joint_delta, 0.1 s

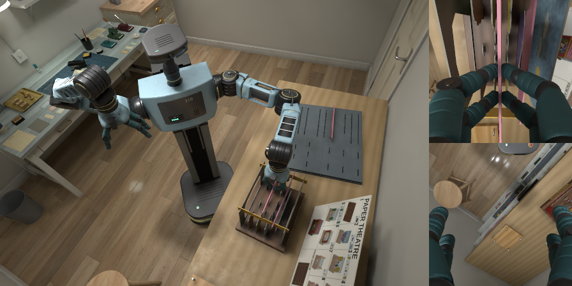R joints -20 147 63 81 -37 115 136, 368 -186 570, 0 0 -100, 0 100 0, 112, tips 19 -66 131, 19 66 131, -19 66 131, -19 -66 131. L joints 88 46 -74 82 -93 106 82, 536 267 274, -2 0 -100, 69 73 -1, 0, tips 19 6 131, 19 -7 131, -19 -7 131, -19 6 130. Torso joints 771. Base. Camera 949 36 1162, -61 5 -79, 25 96 -13

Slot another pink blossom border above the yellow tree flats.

R501500500501501500501500i500500500m500500500 L471490489493483460496500t500484492i500522487m500522488r500482490 B500500500
